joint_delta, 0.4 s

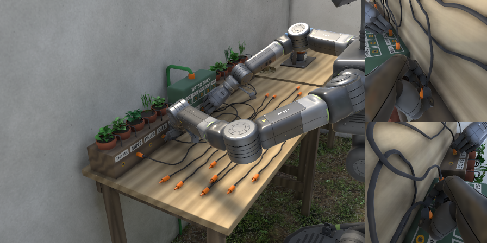R joints 100 20 -117 81 71 -19 -27, 637 -4 831, 67 -6 -74, -2 100 -9, 0, tips 18 36 107, 19 55 108, 7 44 74, -10 40 66, -22 39 60. L joints 72 53 -70 79 95 -46 -95, 637 290 832, 67 12 -73, 5 98 21, 0, tips 18 -35 106, 19 -55 109, 6 -43 74, -10 -40 66, -21 -39 59. Torso joints 228. Base. Camera -141 1270 1524, 53 -73 -44, -83 -56 -6

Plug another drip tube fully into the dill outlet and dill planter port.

R499485489465563515443501t501511494i502489493m500500496r500500496l501500497 L505481505464510490478500t500495498i501506497m500500495r500500495l501499496 B500500500
